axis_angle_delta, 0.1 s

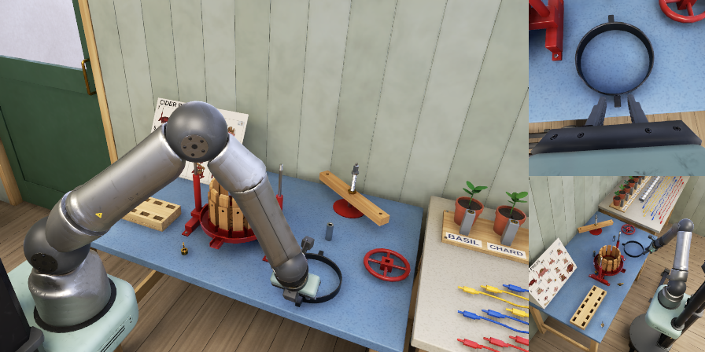R 360 -409 51, 49 0 -87, 0 -100 0, 38. Base. Camera -348 -600 832, 79 33 -51, 40 -92 2

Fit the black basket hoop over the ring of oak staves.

position: 0.0 0.1 -0.5; rotation: -0.35 0.02 0.94 0.1
base: 0.0 0.0 0.0
